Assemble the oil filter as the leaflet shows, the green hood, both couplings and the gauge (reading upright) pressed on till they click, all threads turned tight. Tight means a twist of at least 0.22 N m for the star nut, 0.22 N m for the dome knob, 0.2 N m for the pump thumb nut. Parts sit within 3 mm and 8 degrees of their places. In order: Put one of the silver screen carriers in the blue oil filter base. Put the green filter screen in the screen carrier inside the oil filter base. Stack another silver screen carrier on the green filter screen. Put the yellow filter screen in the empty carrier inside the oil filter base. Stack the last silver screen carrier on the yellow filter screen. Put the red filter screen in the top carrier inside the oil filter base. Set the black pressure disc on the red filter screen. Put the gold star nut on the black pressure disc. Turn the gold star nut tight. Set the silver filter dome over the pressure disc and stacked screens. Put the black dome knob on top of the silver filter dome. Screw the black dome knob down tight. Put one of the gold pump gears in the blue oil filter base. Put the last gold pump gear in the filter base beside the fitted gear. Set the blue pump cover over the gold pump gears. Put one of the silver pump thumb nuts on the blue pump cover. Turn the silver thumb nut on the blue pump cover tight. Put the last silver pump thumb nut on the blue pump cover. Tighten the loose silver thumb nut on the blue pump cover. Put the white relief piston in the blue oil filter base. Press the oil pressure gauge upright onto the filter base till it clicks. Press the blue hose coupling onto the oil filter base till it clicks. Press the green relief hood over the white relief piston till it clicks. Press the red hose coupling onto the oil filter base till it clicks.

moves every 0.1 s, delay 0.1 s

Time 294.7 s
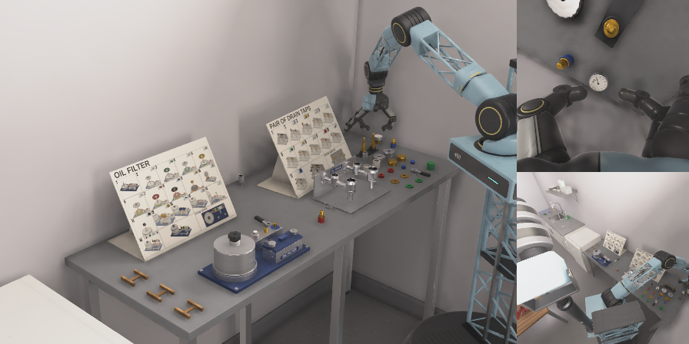C524 R633787999509599506403507521050t500463659i530625656m500535661r470625657e641651901

hold
hold
R504508501
R508517502501501500500
R508522502
R505520502
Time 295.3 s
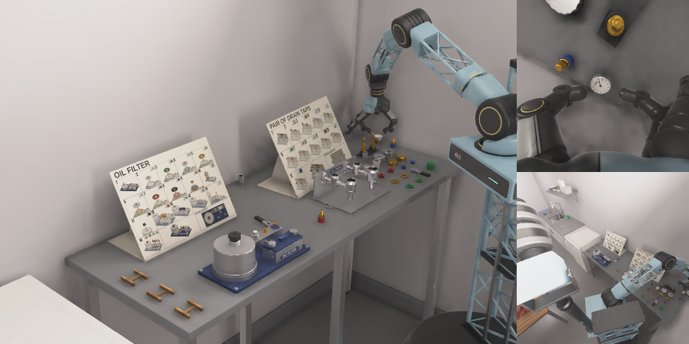C524 R635791999509599507403507522050t500463659i530625656m500535661r470625657e641653902

R502515501
R501512500
R500506500500500500500
hold
hold
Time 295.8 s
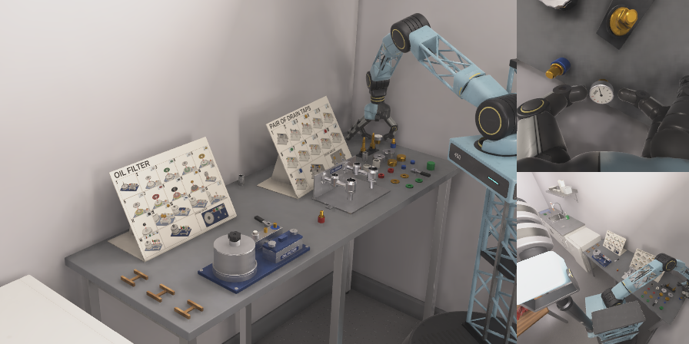C524 R636798999509599507403507522050t500463659i530625656m500535661r470625657e641657904

hold
R500500500t500502498m500498499
Rt500505498m500495499
hold
Rm500496500
Rt500502500m500495500
Rt500504500m500495500
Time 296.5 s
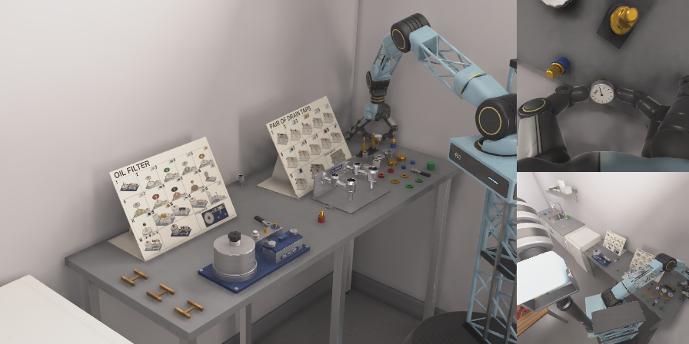C524 R636798999509599507403507522041t500467657i530625656m500531660r470625657e641658905

Rt500506501m500495500
Rt500501500m500499499
Rt500503499i500497503m500494497r500497502
Rt500506497i500494505m500488495r500493506
Rt500509496i500493506m500484493r500493506
